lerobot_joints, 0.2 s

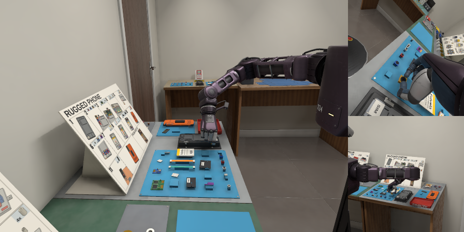R joints 85 55 -105 102 118 -50 -64, 430 -137 39, 0 0 -100, -10 99 0, 5, tips 15 26 90, 16 50 92, 5 36 57, -8 35 50, -18 34 45. Torso joints 617. Base. Camera 432 606 411, 18 -93 -32, -98 -18 -4
{"j1.pos": 85.5, "j2.pos": 54.8, "j3.pos": -105.4, "j4.pos": 102.5, "j5.pos": 117.7, "j6.pos": -50.4, "j7.pos": -64.1, "grip.pos": 6, "thumb_x.pos": 14.8, "thumb_y.pos": 25.6, "thumb_z.pos": 90.4, "index_x.pos": 15.5, "index_y.pos": 49.8, "index_z.pos": 92.3, "middle_x.pos": 5.2, "middle_y.pos": 36.5, "middle_z.pos": 57.1, "ring_x.pos": -8.1, "ring_y.pos": 35.3, "ring_z.pos": 50.1, "little_x.pos": -18.3, "little_y.pos": 33.9, "little_z.pos": 45.5, "t1.pos": 616.7, "forward.pos": 0.0, "left.pos": 0.0, "turn_left.pos": 0.0}

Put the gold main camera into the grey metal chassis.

{"j1.pos": 83.5, "j2.pos": 49.5, "j3.pos": -101.0, "j4.pos": 86.6, "j5.pos": 123.4, "j6.pos": -58.1, "j7.pos": -73.3, "grip.pos": 0, "thumb_x.pos": 15.2, "thumb_y.pos": 28.6, "thumb_z.pos": 89.2, "index_x.pos": 16.0, "index_y.pos": 46.3, "index_z.pos": 90.8, "middle_x.pos": 5.1, "middle_y.pos": 36.5, "middle_z.pos": 57.5, "ring_x.pos": -8.2, "ring_y.pos": 34.6, "ring_z.pos": 50.8, "little_x.pos": -18.1, "little_y.pos": 33.9, "little_z.pos": 45.4, "t1.pos": 616.8, "forward.pos": -0.1, "left.pos": -0.1, "turn_left.pos": 0.0}
